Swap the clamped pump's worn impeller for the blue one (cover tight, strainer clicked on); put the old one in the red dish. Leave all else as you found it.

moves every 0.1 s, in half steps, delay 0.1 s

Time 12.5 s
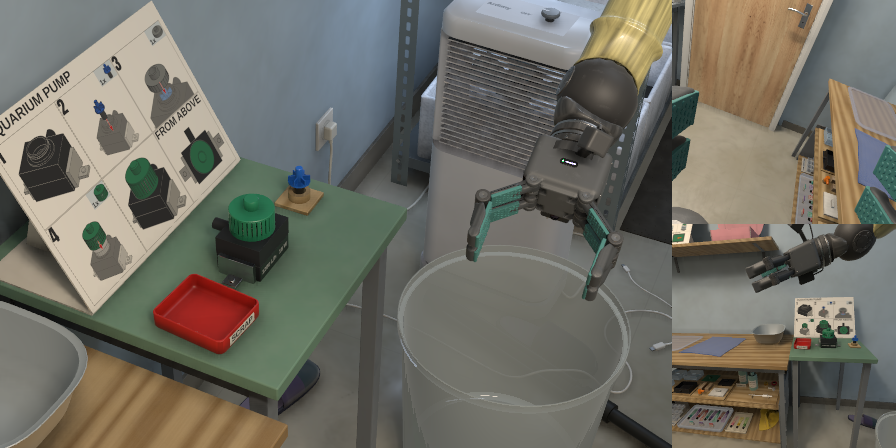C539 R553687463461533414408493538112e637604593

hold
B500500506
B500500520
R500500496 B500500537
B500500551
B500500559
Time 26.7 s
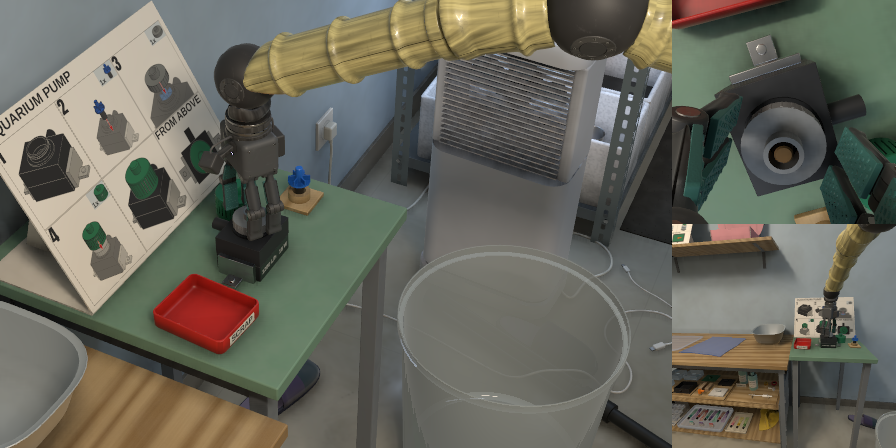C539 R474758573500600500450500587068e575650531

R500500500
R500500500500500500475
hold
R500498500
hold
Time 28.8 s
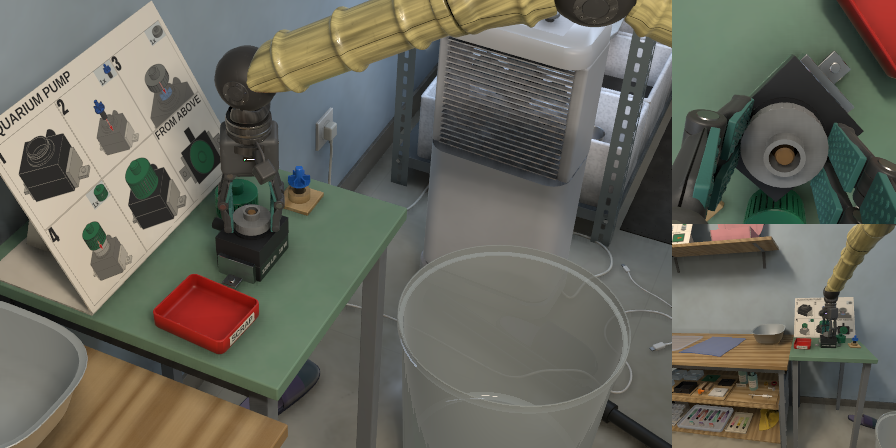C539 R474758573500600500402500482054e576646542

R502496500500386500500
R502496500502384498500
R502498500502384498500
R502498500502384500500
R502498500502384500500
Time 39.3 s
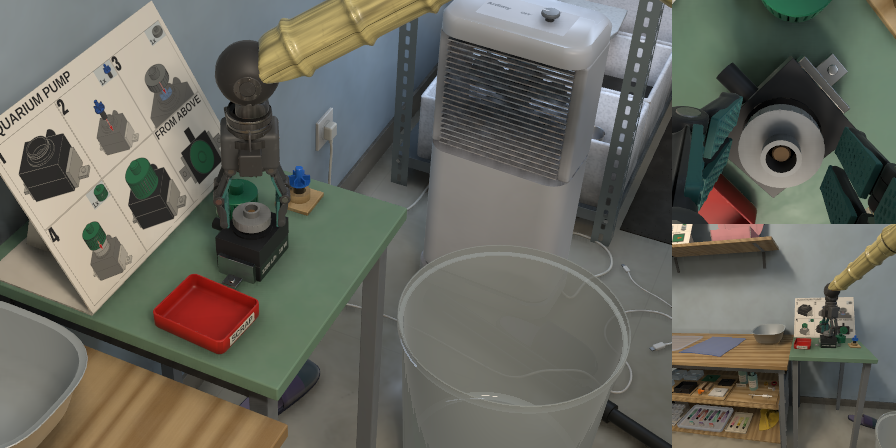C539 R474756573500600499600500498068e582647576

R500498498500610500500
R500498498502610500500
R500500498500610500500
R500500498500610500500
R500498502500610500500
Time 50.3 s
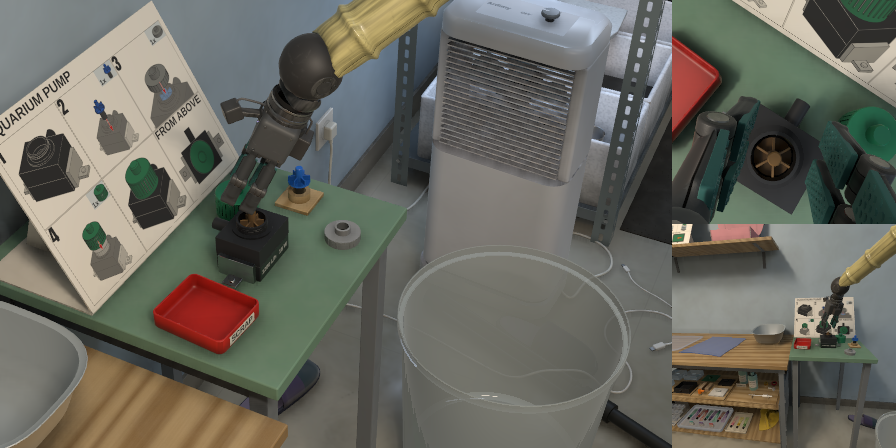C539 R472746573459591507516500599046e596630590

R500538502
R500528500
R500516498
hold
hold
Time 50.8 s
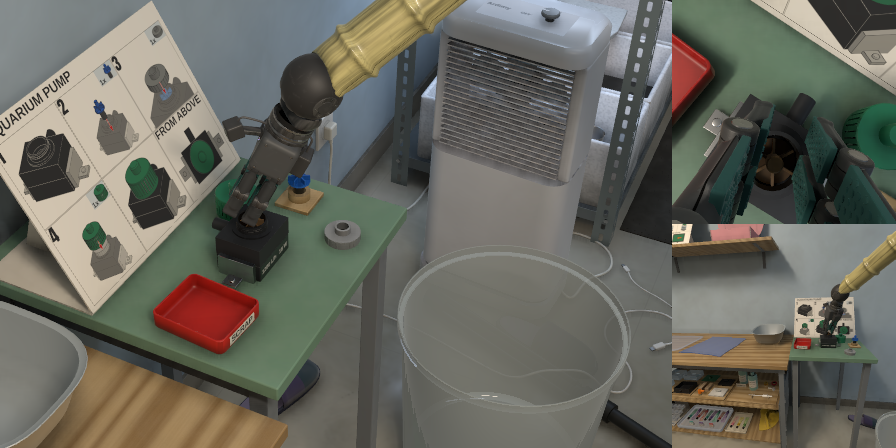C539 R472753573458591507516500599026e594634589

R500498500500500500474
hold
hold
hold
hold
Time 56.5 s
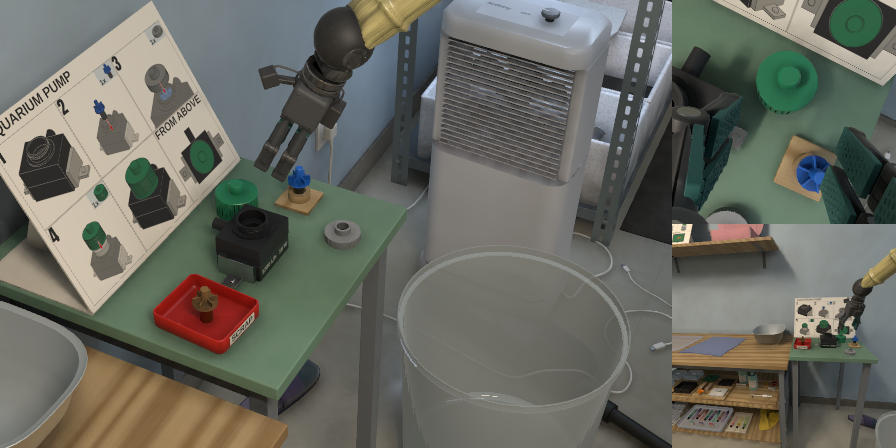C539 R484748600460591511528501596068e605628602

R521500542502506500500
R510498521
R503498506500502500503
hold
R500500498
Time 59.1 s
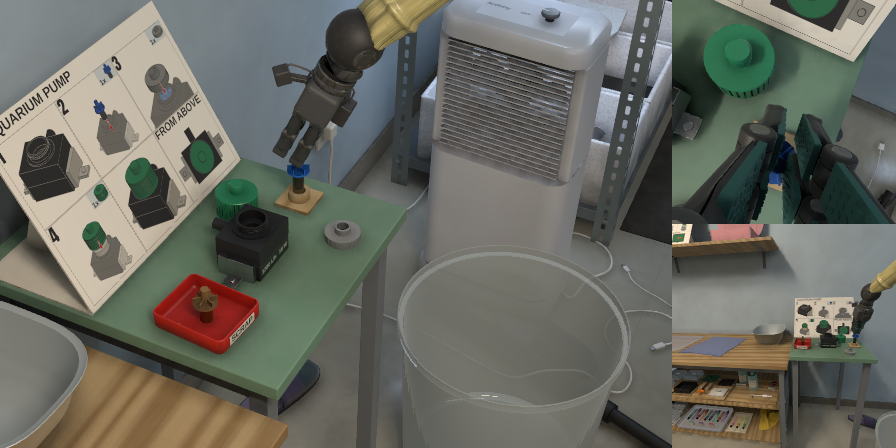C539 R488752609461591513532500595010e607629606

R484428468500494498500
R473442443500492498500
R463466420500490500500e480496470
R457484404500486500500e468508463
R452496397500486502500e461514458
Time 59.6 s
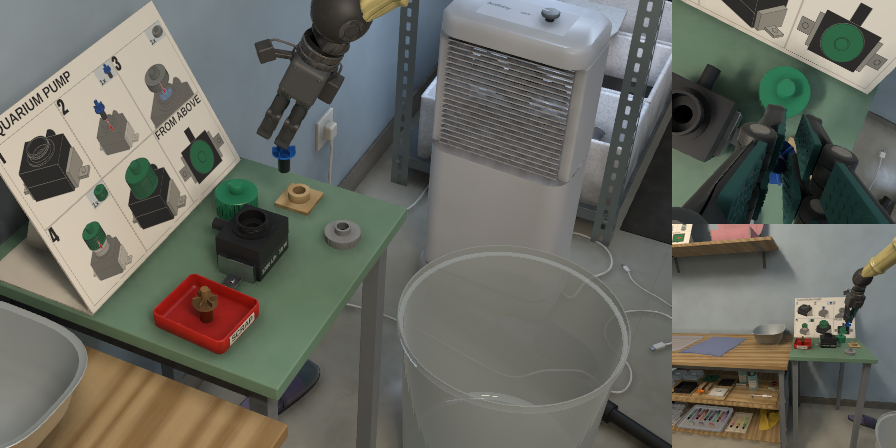C539 R481737594461591510526500597010e609624603

R455500403500486502500e461516458
R465510422500488500500
R476520446500492500500
R489534473498496502500
R497536492
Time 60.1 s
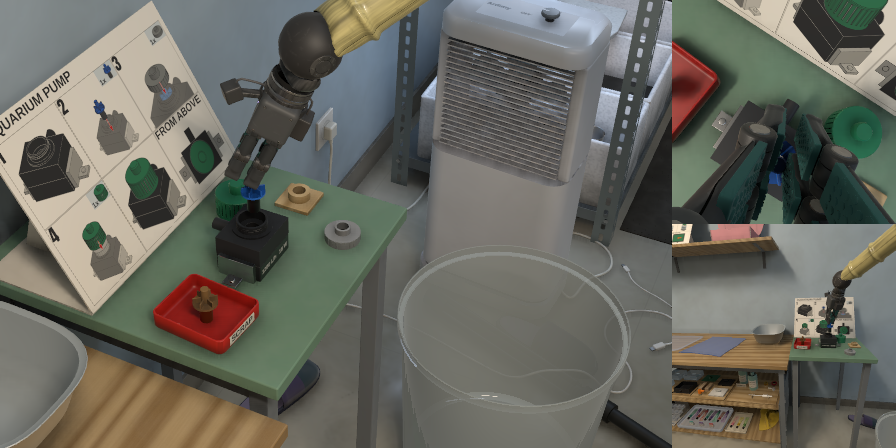C539 R472740574460591506516500599010e599628592

R502524500
hold
hold
hold
hold
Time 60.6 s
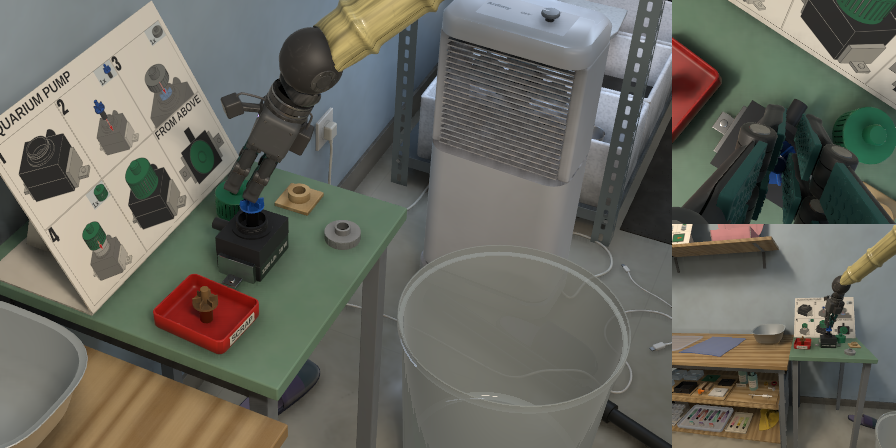C539 R472744573459591506515501599010e597630592

R498504498
R498506496
R498508496
R500510498
R502510500
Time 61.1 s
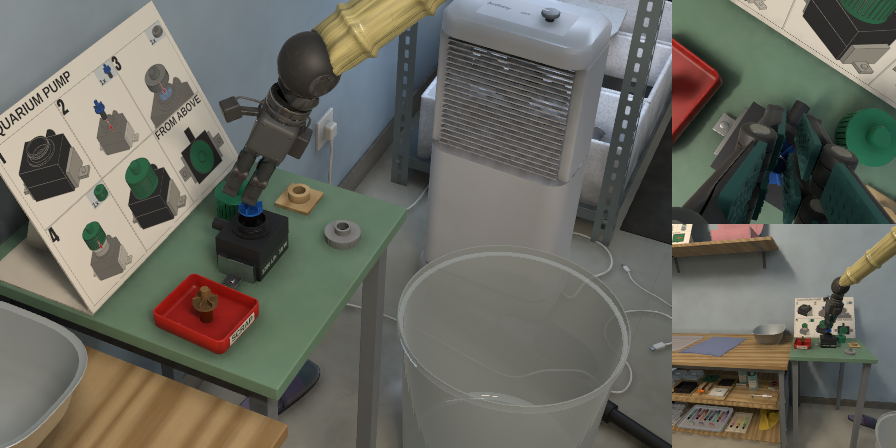C539 R471746573459591506515501599010e596631591

R502510500
R500510500
R500510498
R500510498
R500510500
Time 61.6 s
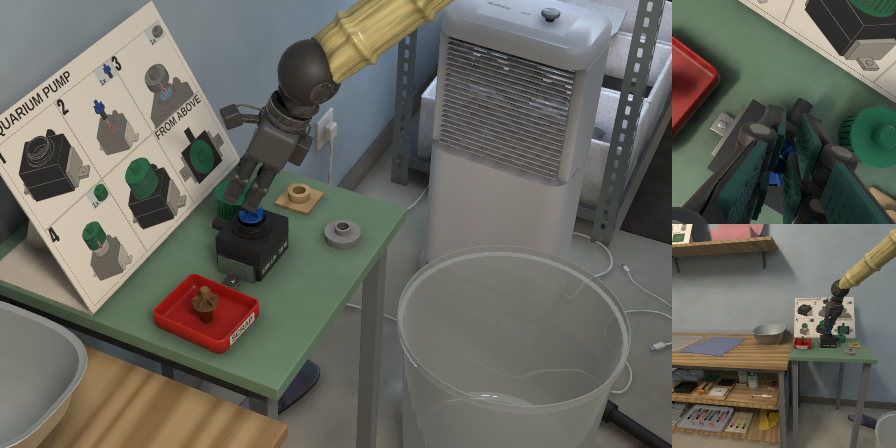C539 R471749573459591506515501599010e595633591

R500510500
R502510500
R502508500
R500508500
R500510500
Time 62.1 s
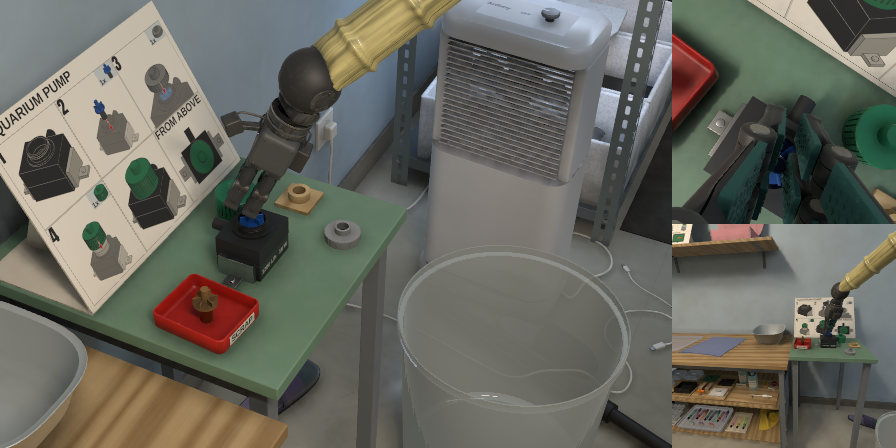C539 R472752573459591506515501599010e594634591

R500510500
hold
hold
hold
R500500498500500500515
hold
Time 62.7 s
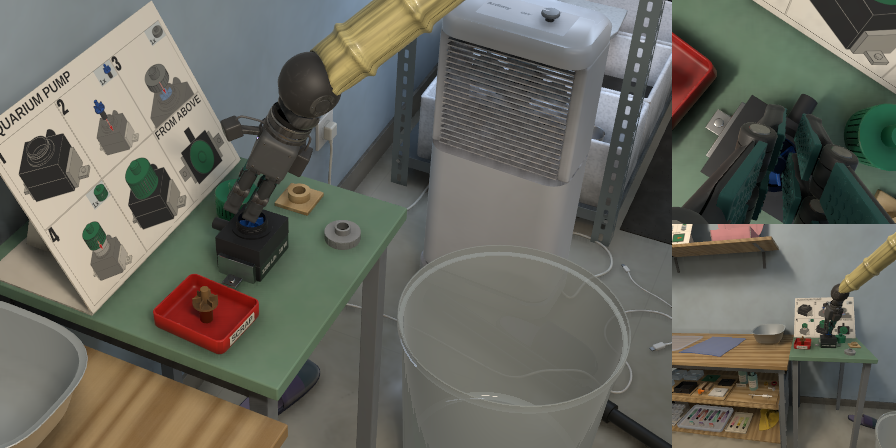C539 R471753573459591506515501599010e594635590

hold
R502500500
hold
hold
hold
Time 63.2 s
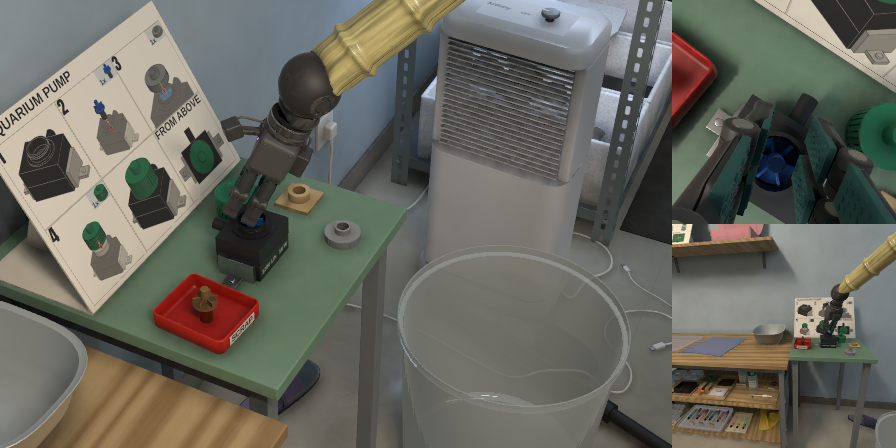C539 R472753573459591506515501599026e594635590

R502478500
R510460503500502496516
R542466513498504486500
R573484524495504476533
R594500531492506469500
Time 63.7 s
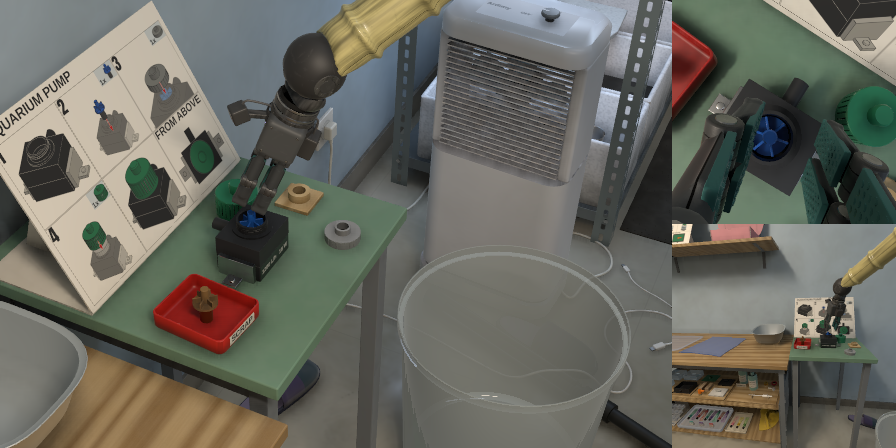C539 R478748575465594506517500598051e597631593

R603506534492506465516
R604516530492506463500
R596524527494506464510
R571546522497506474500
R542564513498504484500
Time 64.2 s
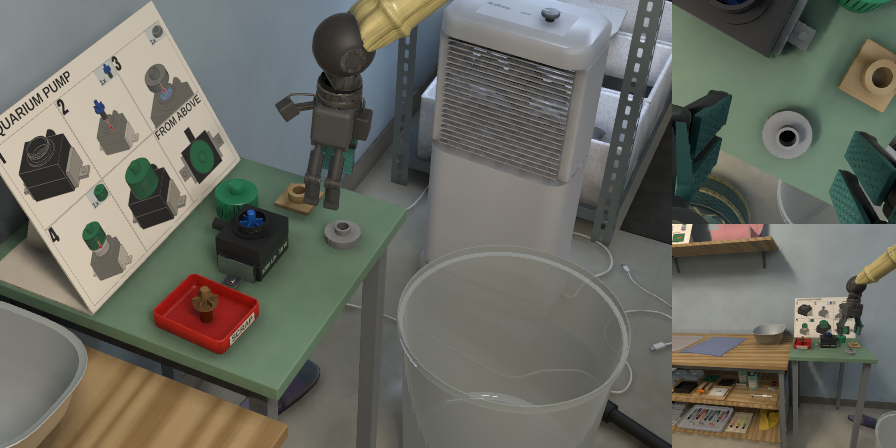C539 R504751584495600501523501597080e606630605

R519566504
R506552501500500496500
R502526500
hold
R500498498
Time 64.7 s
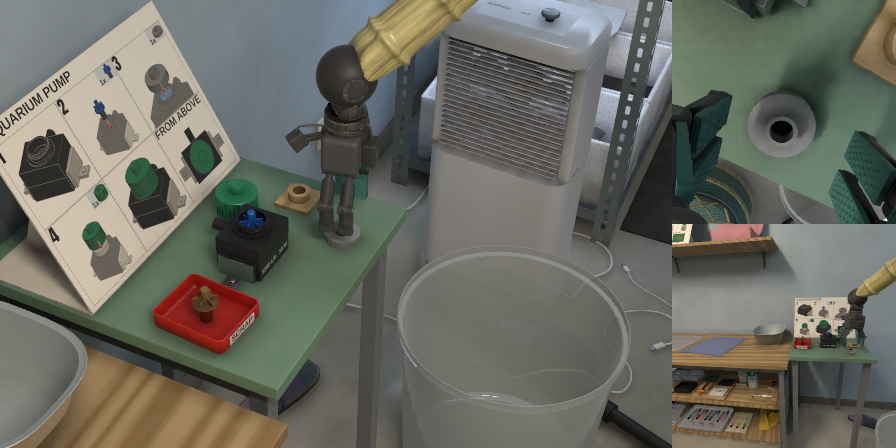C539 R507764585500600500525500597080e603636607

hold
R500502498500500500493
R500516500
R500530498500500500491
R500532498
R500528500
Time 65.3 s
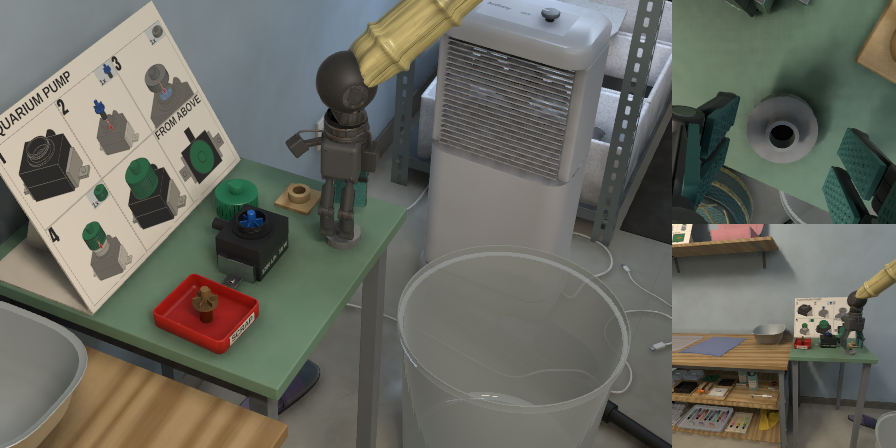C539 R507768585500600500525500597071e602638606

R502526500e494518505
R502522500
R500514500
hold
hold
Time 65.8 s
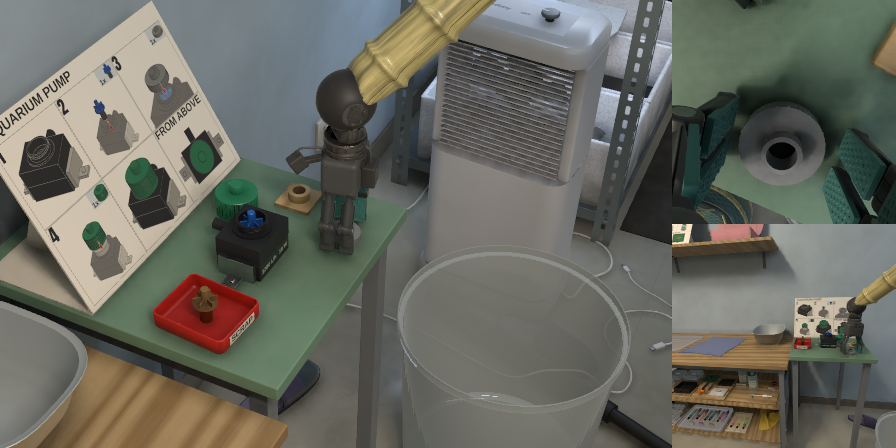C539 R507774585500600500525500597071e600642607

R500498498500500500472
hold
hold
hold
hold
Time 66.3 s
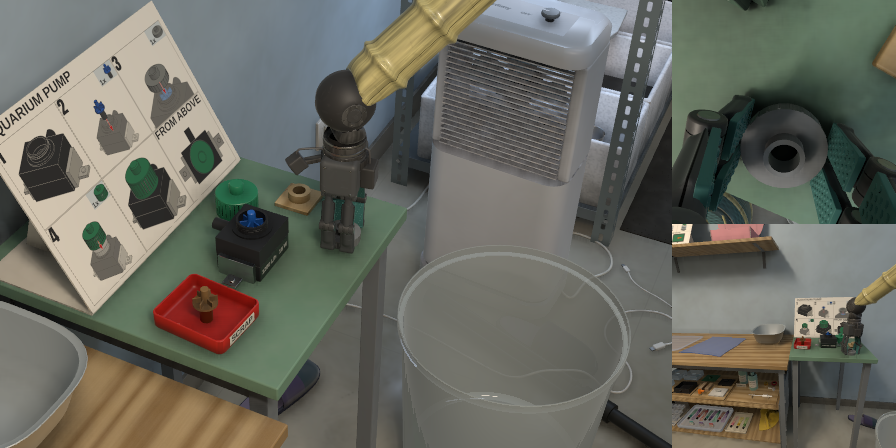C539 R507774585500600500525500597053e600642606

hold
R502476500
R500450500500502500500
R500420498
R493406495500504500500
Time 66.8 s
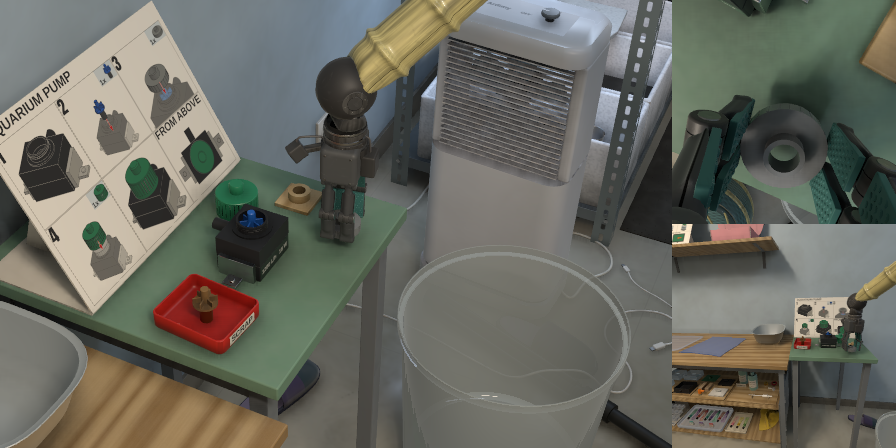C539 R507767585500600500525500597053e601639607

R470410487500504500500
R443428478502504498500
R416452469502506498500
R403474465500506500500
R401490463500504502500
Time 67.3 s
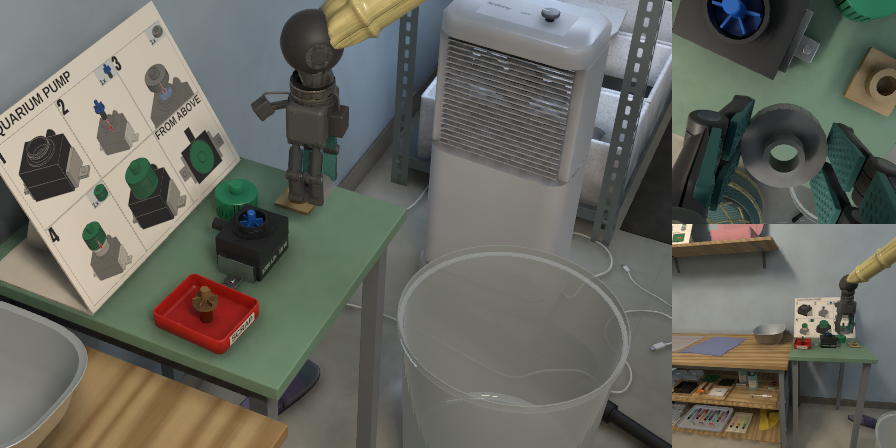C539 R493748580501600500530500596053e600634600

R406500467500504502500
R426512472500504502500
R454524481
R477530493
R494532499
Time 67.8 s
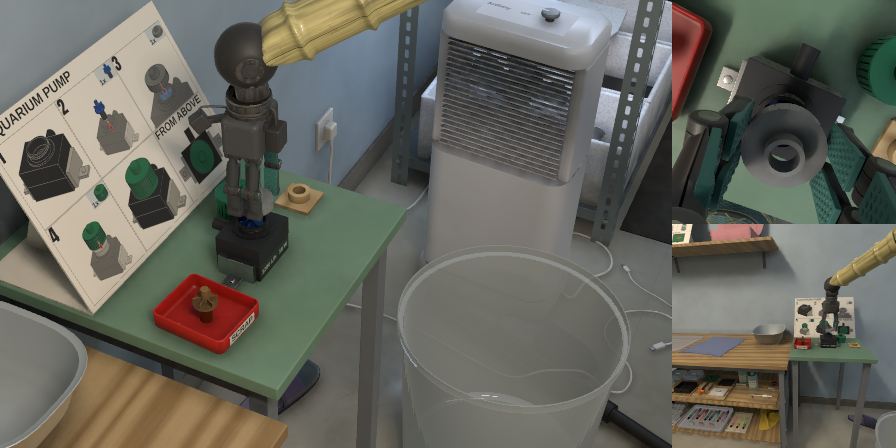C539 R474750573501600500532500595053e586648586

R500522500500502502500
hold
hold
hold
R500504500
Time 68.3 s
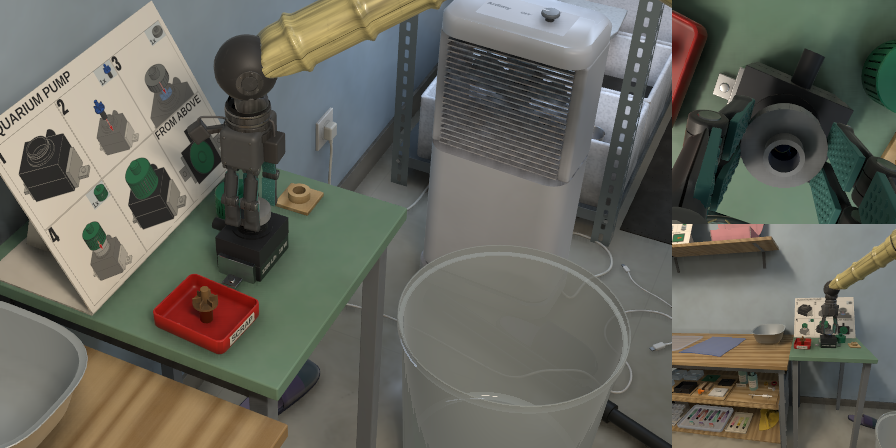C539 R474754573500600500533500594053e584651586

R500510498
R500512498
R502508498
R502504498
hold
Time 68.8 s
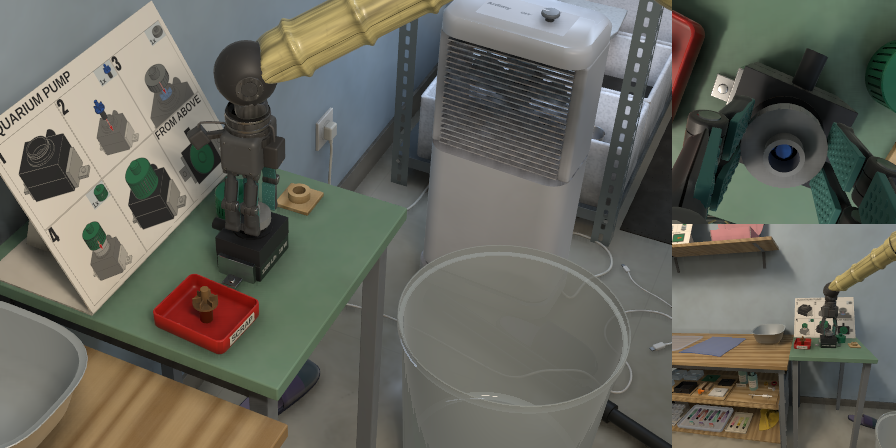C539 R474756572500600500533500594053e584652586

hold
R500502500500520500500
R500502500500544500500
R500502500500568500500
R500502500500586500500
R500502500500600500500e495486476
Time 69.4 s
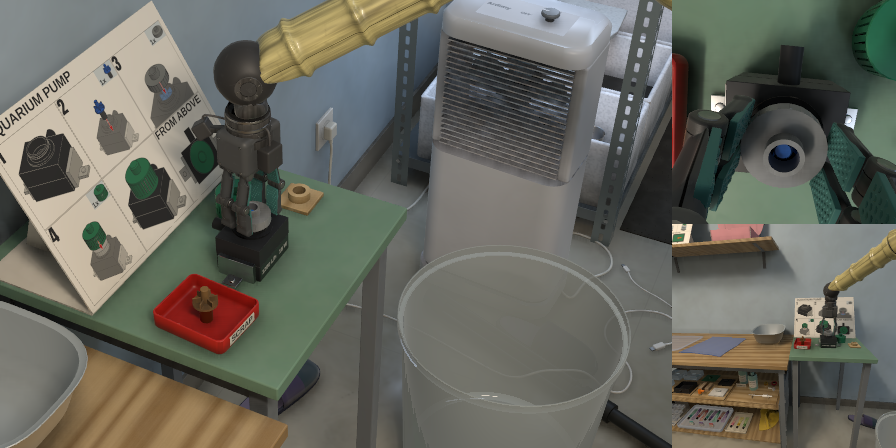C539 R474756572500600500566500575053e583650583

R500502502500606500500
R500502502500610502500
R500502500500614502500
R500502500500612500500
R500502500500614500500
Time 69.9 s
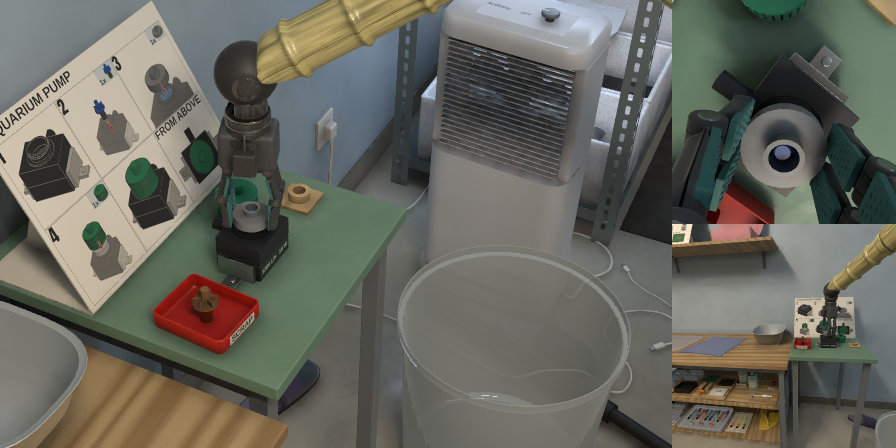C539 R474756572500600500598500481053e582646575

R500502500500614502500
R500502500500614500500
R500502500502614500500
R500502500502614500500
R500502500500614500500
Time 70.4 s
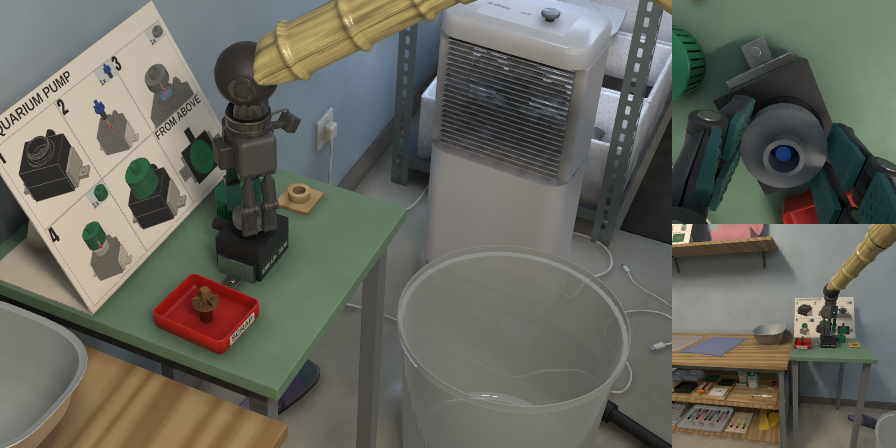C539 R474756573500600500530500405053e580643563

R500502500500614500500
R500502500500614500500
R500502500500614500500
R500502500500614500500
R500502500500614500500
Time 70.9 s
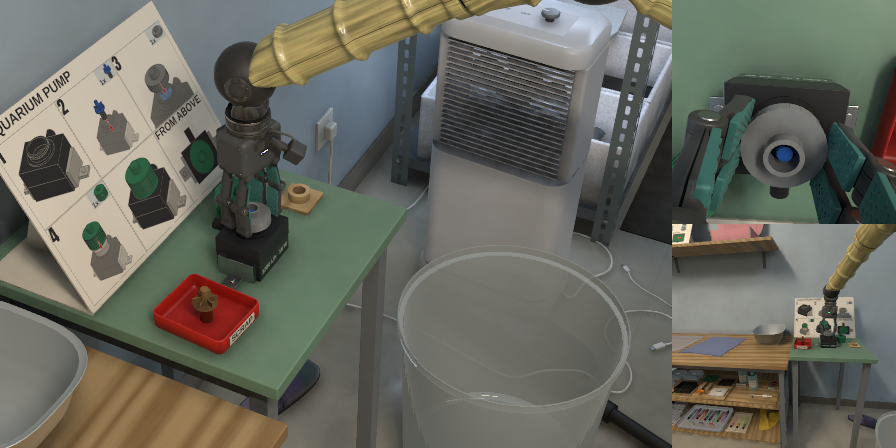C539 R474757573500600500430500429053e578643551

R500502500500614500500
R500500500500614502500
R500500500500612502500
R500500500500612502500
R500500500500602502500
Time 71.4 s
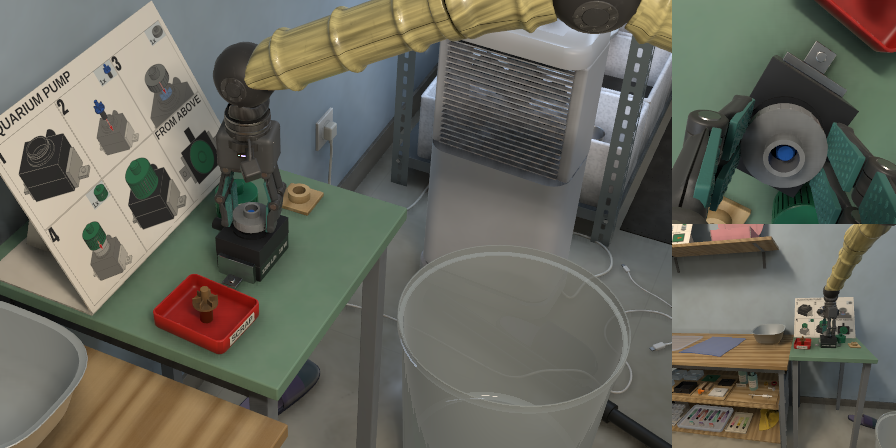C539 R474757573500600500404500529053e576646539

R500500500500588502500
R500500500500566502500
R500500500500542502500
R500500500500520502500
hold
